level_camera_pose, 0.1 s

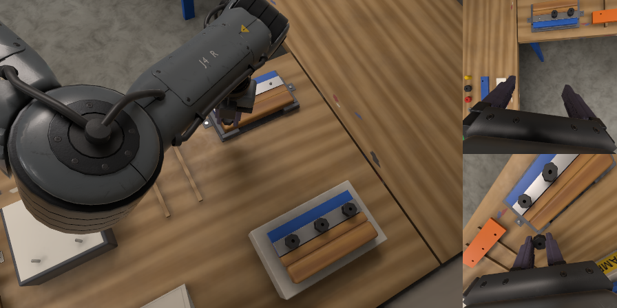R 24 599 323, 0 100 0, 99 0 -12, 26. L -23 445 711, 29 91 -29, -94 21 -27, 94. Base. Camera 1552, 5 93 37, 100 -5 0
R506650331500600500599500488026 L494611428529591471406521473094 B500500500

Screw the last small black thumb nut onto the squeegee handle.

R513650339500600500600500503000
